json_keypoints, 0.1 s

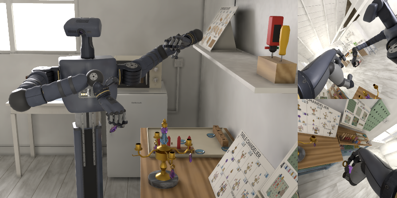R 526 54 357, -2 2 -100, 83 56 0, 1, tips 18 34 107, 19 56 108, 6 44 67, -10 41 60, -22 40 55. L 219 382 607, 32 -55 -77, -37 67 -64, 33, tips 15 -14 110, 15 -80 110, 7 -44 74, -9 -40 66, -21 -39 60. Base. Camera 1790 -200 829, -92 28 -26, 29 96 1
{"right": {"points": [527.7, 51.6, 476.5, 517.1, 48.2, 356.6, 534.7, 60.0, 356.6], "thumb": [17.5, 33.8, 106.7], "index": [18.6, 55.8, 107.8], "middle": [6.2, 44.3, 67.5], "ring": [-10.4, 41.1, 60.4], "little": [-21.5, 40.5, 54.7]}, "left": {"points": [180.4, 448.8, 698.9, 209.1, 400.0, 589.8, 229.0, 364.4, 624.0], "thumb": [15.5, -13.7, 109.7], "index": [15.3, -80.1, 110.4], "middle": [6.6, -43.6, 74.2], "ring": [-9.5, -39.8, 65.7], "little": [-21.0, -38.9, 59.6]}, "base": [0.0, 0.0, 0.000]}

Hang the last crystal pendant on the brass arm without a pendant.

{"right": {"points": [512.5, 52.7, 448.5, 495.2, 61.0, 329.7, 512.8, 70.9, 329.5], "thumb": [17.6, 35.9, 105.5], "index": [18.7, 52.9, 106.2], "middle": [6.1, 44.4, 67.2], "ring": [-10.5, 41.1, 60.5], "little": [-21.0, 40.5, 54.5]}, "left": {"points": [180.6, 448.4, 699.0, 209.4, 399.6, 589.9, 229.2, 364.2, 623.9], "index": [15.8, -80.2, 110.2], "middle": [6.6, -43.7, 74.3], "ring": [-9.5, -39.9, 65.1], "little": [-20.8, -38.9, 59.7]}}
